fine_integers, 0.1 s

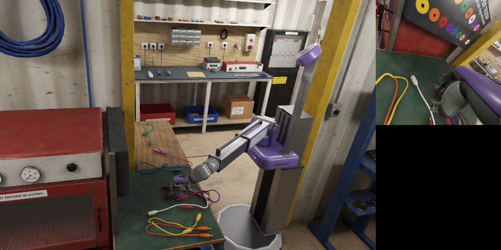R 764 383 166, 9 -5 -99, 62 -78 10, 27, tips 15 26 122, 23 68 123, 6 69 123, -9 31 78, -18 32 70. Base. Camera 1098 1494 1157, -28 -85 -45, -96 28 8
76350,38315,16562,28877,10111,1094,2702,1514,2635,12174,2344,6804,12269,601,6871,12258,-864,3131,7794,-1826,3222,6981,0,0,0

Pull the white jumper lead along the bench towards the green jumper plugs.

71664,37822,16176,30783,6238,800,2717,1543,2622,12223,2342,6808,12268,621,6919,12272,-860,3074,7694,-1798,3241,6974,-4,1,0
